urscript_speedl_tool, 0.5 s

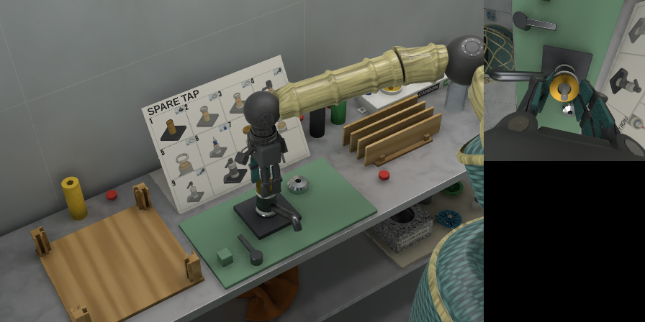R -7 1258 1292, 0 100 0, -41 0 91, 47. Camera 1390, -4 67 74, 100 5 0

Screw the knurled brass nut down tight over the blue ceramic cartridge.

speedl(in_tool([0.000, 0.000, 0.000, 0.00, 0.00, 0.00]), a=5)
rq_move(105)
